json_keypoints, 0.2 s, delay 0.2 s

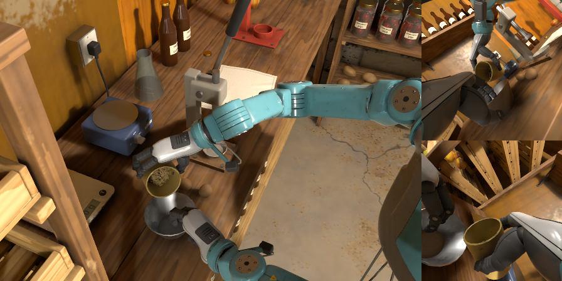R 594 -404 110, 30 -25 -92, 94 -7 33, 72, tips 16 4 124, 21 90 125, 4 91 125. L 574 -278 46, 22 -55 -81, -30 75 -59, 31, tips 16 -24 124, 21 -70 125, 4 -70 125. Camera 703 201 826, -26 -65 -71, -93 36 1
{"right": {"points": [558.1, -373.5, 220.7, 551.3, -400.5, 95.3, 637.5, -406.8, 125.4], "thumb": [15.7, 4.1, 124.5], "index": [21.0, 90.3, 125.5], "middle": [3.8, 90.9, 125.4]}, "left": {"points": [547.5, -212.6, 142.5, 566.0, -259.2, 30.5, 581.5, -297.5, 60.6], "thumb": [15.5, -23.9, 124.1], "index": [21.1, -70.0, 125.4], "middle": [4.2, -70.3, 125.1]}}

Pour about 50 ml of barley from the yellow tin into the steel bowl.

{"right": {"points": [557.9, -373.2, 221.2, 558.2, -400.9, 98.3, 630.4, -406.1, 123.5], "thumb": [15.7, 39.1, 120.5], "index": [20.3, 67.5, 124.5], "middle": [4.1, 78.3, 124.3]}, "left": {"points": [547.4, -212.5, 142.6, 567.6, -263.4, 33.9, 579.7, -293.1, 57.3], "thumb": [15.6, -28.9, 124.0], "index": [21.1, -62.4, 125.4], "middle": [4.2, -62.7, 125.1]}}
